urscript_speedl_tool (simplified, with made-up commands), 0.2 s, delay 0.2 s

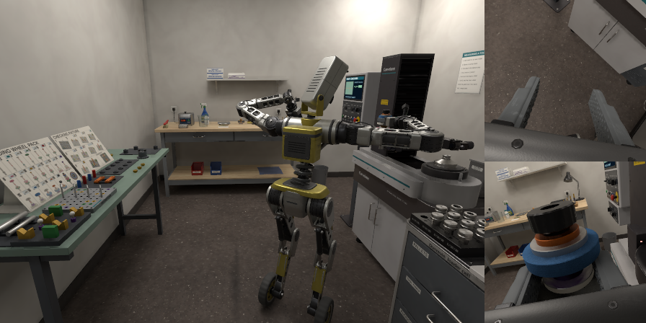R 837 188 1557, -13 0 99, 99 0 13, 51. L 385 237 1777, 47 82 33, 56 0 -83, 58. Base. Camera 501, 0 27 96, 100 0 0

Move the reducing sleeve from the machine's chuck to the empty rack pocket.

right: speedl(in_tool([-0.002, -0.001, 0.003, 0.00, 0.00, 0.00]), a=5)
right: rq_move(160)
left: speedl(in_tool([0.001, -0.001, -0.004, 0.00, 0.00, 0.00]), a=5)
left: rq_move(121)
set_base([0.000, 0.000, -0.07])
